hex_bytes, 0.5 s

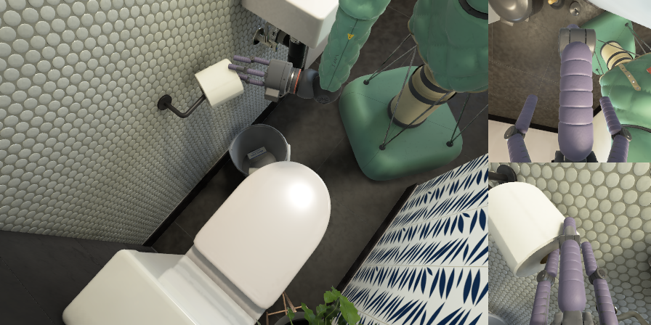R -67 654 484, -95 -2 30, 13 -93 35, 36. L 938 466 264, 0 100 0, -98 0 -21, 102. Camera 1460, -6 95 31, 100 7 0

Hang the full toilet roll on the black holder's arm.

81A7DB85585485982875F800800800800800800000
